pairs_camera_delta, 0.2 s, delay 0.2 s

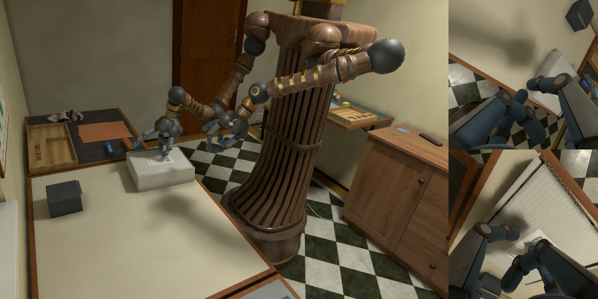R -299 6 1450, -30 89 35, 46 46 -76, 31, tips 0 -22 174, -26 0 114, -2 29 179, -140 0 161. L -39 3 1182, -59 74 31, -72 -31 -62, 4, tips 0 22 177, -26 0 113, -1 -2 174, -139 0 161. Base. Camera 1568, 9 -88 -47

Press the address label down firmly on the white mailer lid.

R: position x=+7 y=+1 z=+13 rotation rx=+0.2 ry=+0.1 rz=-0.1 grip=-4 thumb thumb_x=+0 thumb_y=+2 thumb_z=-3 index index_x=+1 index_y=+0 index_z=+0 middle middle_x=+1 middle_y=-1 middle_z=+0 ring ring_x=+0 ring_y=+0 ring_z=+0 | L: position x=+0 y=+0 z=+0 grip=-1 thumb thumb_x=+0 thumb_y=+0 thumb_z=+0 index index_x=+0 index_y=+0 index_z=+0 middle middle_x=+0 middle_y=-1 middle_z=+0 ring ring_x=-1 ring_y=+0 ring_z=-1 | base forward=+0 left=+0 turn_left=+0.0
